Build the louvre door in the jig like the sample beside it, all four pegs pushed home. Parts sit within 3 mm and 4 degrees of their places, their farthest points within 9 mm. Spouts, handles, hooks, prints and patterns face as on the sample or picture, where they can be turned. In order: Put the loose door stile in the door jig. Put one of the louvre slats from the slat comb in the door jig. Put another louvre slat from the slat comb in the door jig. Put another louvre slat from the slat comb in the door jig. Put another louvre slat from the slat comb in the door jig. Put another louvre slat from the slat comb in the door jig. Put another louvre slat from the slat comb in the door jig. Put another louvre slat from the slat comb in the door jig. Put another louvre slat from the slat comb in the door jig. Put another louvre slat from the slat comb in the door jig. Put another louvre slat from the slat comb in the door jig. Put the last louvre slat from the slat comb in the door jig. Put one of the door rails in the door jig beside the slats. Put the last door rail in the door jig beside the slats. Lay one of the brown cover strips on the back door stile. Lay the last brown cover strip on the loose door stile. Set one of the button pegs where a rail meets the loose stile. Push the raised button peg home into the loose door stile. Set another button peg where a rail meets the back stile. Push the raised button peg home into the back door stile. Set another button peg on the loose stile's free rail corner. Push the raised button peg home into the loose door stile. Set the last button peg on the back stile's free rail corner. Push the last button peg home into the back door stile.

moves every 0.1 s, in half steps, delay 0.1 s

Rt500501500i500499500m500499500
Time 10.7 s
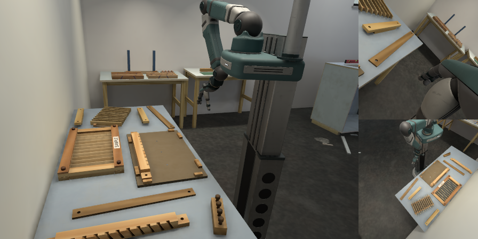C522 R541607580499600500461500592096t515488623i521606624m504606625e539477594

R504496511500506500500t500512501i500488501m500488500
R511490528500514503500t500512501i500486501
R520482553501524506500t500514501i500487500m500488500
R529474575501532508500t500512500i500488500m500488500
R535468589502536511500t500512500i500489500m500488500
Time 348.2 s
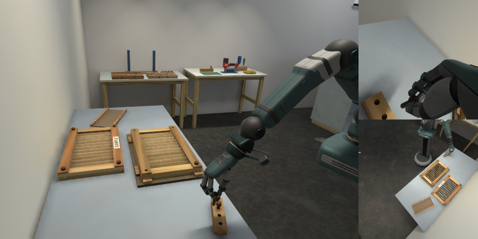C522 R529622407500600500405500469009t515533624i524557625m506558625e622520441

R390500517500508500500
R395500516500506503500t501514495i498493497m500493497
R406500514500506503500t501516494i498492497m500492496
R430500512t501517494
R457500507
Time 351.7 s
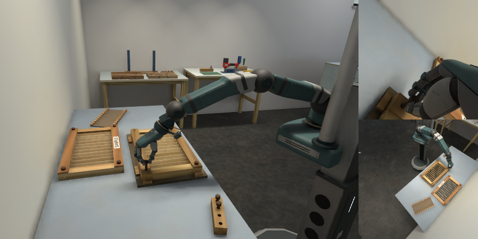C522 R472628458498600503403499477010t515533624i524557625m506558625e582547483

Ri499495498m500493496
hold
R500502500t501515495i498494498m499492496
R499506502497506498500t501518494i498493498m499491496
R498510503494510498500t502519493i498492497m499490495
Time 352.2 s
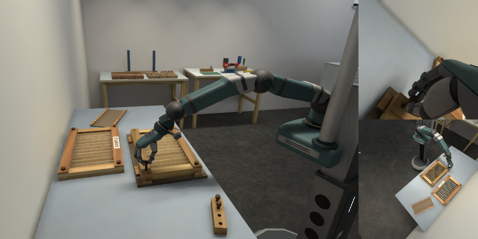C522 R472628458499600503403499477009t515533624i524557625m506558624e582548483

R498514503i498491497
R499516502t502521492i498490496m500489495
R499512502t502523491i498489496m500488494
Rt502525490i497488495m500487493
hold
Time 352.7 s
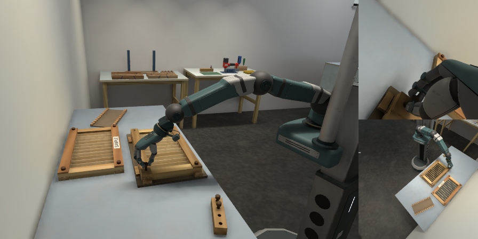C522 R472631459500600500402500481008t515534624i524557625m507558624e582550484

hold
Rt501513496i499494498m499493497
Rt500501500i501500500m499500500
Rt500498500i501502500m500502500
Rt500496500i500504500m500504500
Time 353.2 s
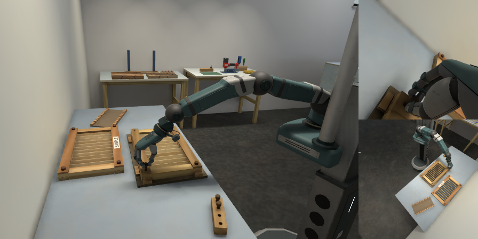C522 R472631459500600500402500481013t515532625i525558625m507559625e582550484

Rt500493500i500509500m500508500
Rt500493500i499510500m500509501
Rt500497500i499506500m500505501
hold
R500490500
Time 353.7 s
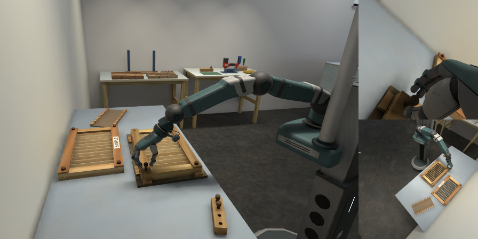C522 R472631459500600500402500481027t515526624i524568625m507568625e582550484

R502474501
R491466498
R475472493
R470492493
R478510496
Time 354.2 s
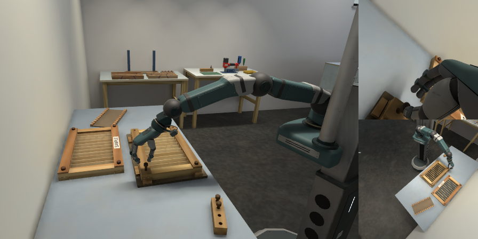C522 R468626458500600500402500481027t515526624i524568625m507568625e581554483

R491520498
R497526500
R500530500
R500534500
R500532500
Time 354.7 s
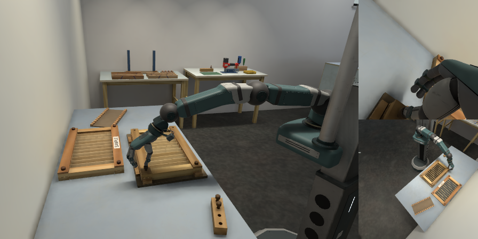C522 R467631457500600500402500481027t515526624i524568625m507568625e580561483

R500530500
R500524500t500501500
hold
hold
R499508502
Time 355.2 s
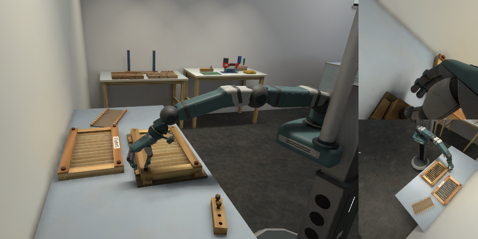C522 R467633457500600500402500481026t515526624i524568625m507568625e579563483

R503494500500500500500
R516484489500498500500
R538476476499496502500
R566482462499492502500t500499500
R585492451500490500500
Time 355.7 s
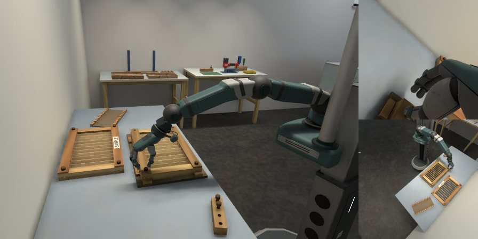C522 R476630452500600500403500477026t515527624i524568625m507568625e583548481

R595500444500488500500
R596502443500488500500
R598502444501488498500
R596502443500486497500
R598502441500486497500
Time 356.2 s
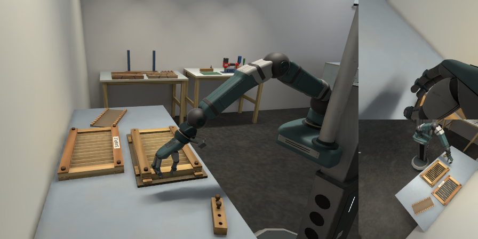C522 R498630439499600500405499468027t515526624i524568625m507568625e594528476

R598502441500486497500
R596502440501484498500
R595502441501484498500
R596502440500484500500
R595502441498484499500
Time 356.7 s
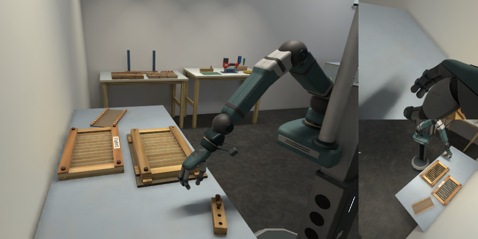C522 R522630425499600500411499455027t515526624i524568625m507568625e604517470

R590500445501484498500
R579500452501486498500
R558500464500490500500
R539502475498494499500
hold
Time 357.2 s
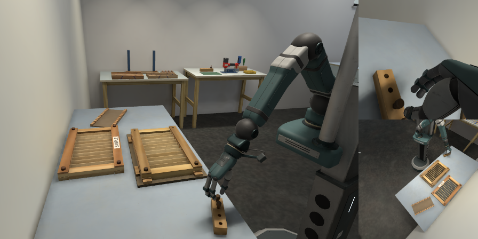C522 R540631414500600500416500445027t515526624i524568625m507568625e611512466

R508500493501498498500
hold
hold
R500512500
R499524502
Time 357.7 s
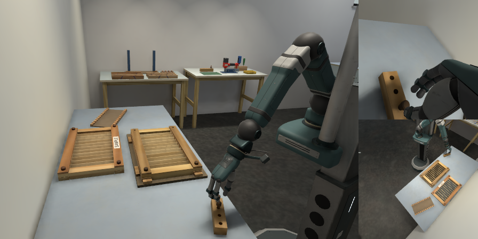C522 R541632414500600500417500445027t515526624i524568625m507568625e611513465

R499530502
R499528502
R500524500
R500520500
R500512500
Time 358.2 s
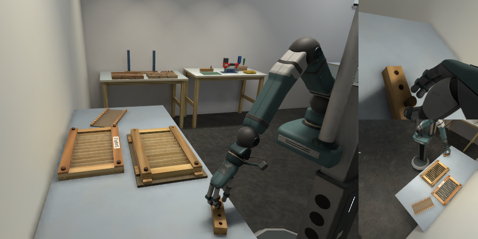C522 R540638414500600500417500445027t515526624i524568625m507568625e608517463

hold
hold
hold
Rt500505500i500496500m499494500
hold
Rt500505500i500496500m500494500
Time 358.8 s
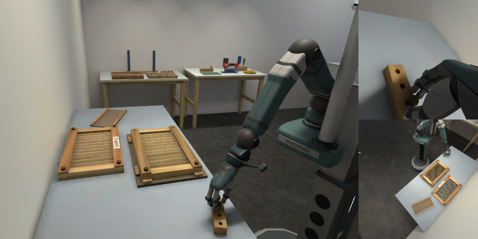C522 R540639414500600500417500445020t515529624i524565625m506563626e608517463

Rt500504500i500496500m500494500
Rt500504500i500496500m500494500
Rt500504500i500496500m500494499
Rt500499500i500495500m500500499
Ri500495500
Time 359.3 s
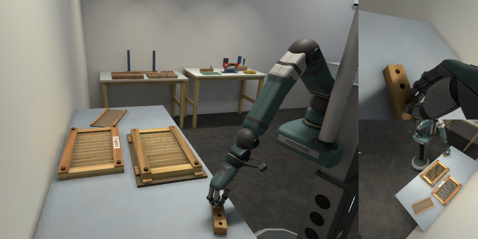C522 R540639414500600500417500445013t515531625i524559626m506559626e608517463

Rt500504499i500500499m500498499
Rt501512497i499499499m500494498
Rt502517495i499496498m499492497
Ri499494498
R500492500t501513496
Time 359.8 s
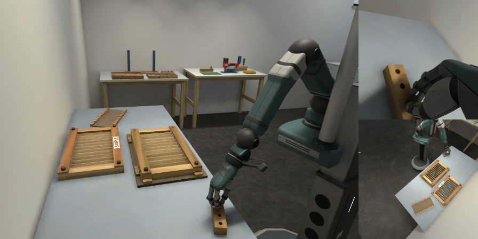C522 R540639414500600500417500445010t516534624i524559625m506558625e608517463

R500478500m500492497
R500458500
R502440501
R499432512500502500500
R493436532500506500500
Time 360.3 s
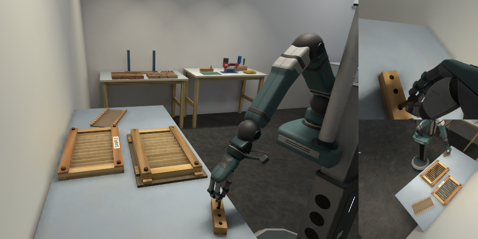C522 R540627415500600500416500445010t516534624i524559625m506558626e613511467

R483452562500512500500
R475468589500518500500
R472482607500522500500
R469486614500522500500
R467488616500522500500t500516495i498493498m499491496
